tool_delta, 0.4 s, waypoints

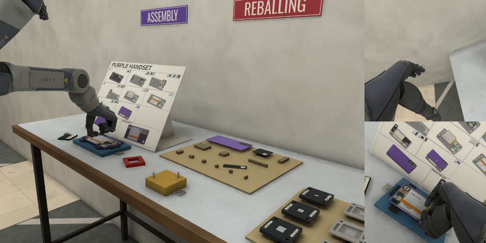R -272 297 923, -14 98 11, 60 0 80, 2, tips 18 35 105, 18 60 107, 7 43 72, -10 40 65, -21 39 58. L -609 -111 1266, 0 100 0, -40 0 -92, 96, tips 15 12 123, 21 -106 124, 4 -106 125, -13 -107 122, -28 -104 102. Base. Camera 335, 0 25 97, 100 -1 0

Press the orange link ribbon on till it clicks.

R518501516500500500499t500503501i501496501m500500502r500500502l501500501 L500500500500500500500 B500500500
